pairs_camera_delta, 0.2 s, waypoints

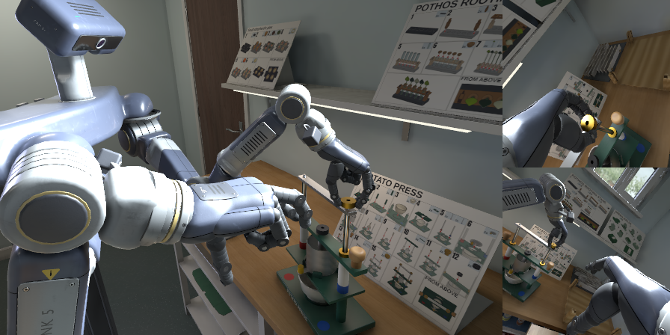R 15 98 392, 40 72 57, 79 -58 19, 96, tips 15 -12 123, 24 105 124, 7 106 126, -10 40 66, -21 39 60. L 205 71 666, 5 93 37, -99 1 11, 25, tips 16 -28 124, 24 -68 126, 6 -68 125, -10 -40 61, -21 -39 55. Base. Camera 675, -6 -93 -37

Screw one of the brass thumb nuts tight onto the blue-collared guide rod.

R: position x=+1 y=+1 z=+0 grip=-1 thumb thumb_x=+0 thumb_y=+0 thumb_z=+0 index index_x=+0 index_y=+0 index_z=+0 middle middle_x=+0 middle_y=+0 middle_z=+0 ring ring_x=+0 ring_y=+0 ring_z=-1 little little_x=+0 little_y=+0 little_z=+0 | L: position x=+0 y=+1 z=+1 rotation rx=+1.7 ry=+26.9 rz=+10.7 grip=-15 thumb thumb_x=-1 thumb_y=-10 thumb_z=-3 index index_x=-1 index_y=+7 index_z=-1 middle middle_x=+0 middle_y=+5 middle_z=-2 ring ring_x=+0 ring_y=-1 ring_z=-2 little little_x=+0 little_y=+0 little_z=-1 | base forward=+0 left=+0 turn_left=+0.0
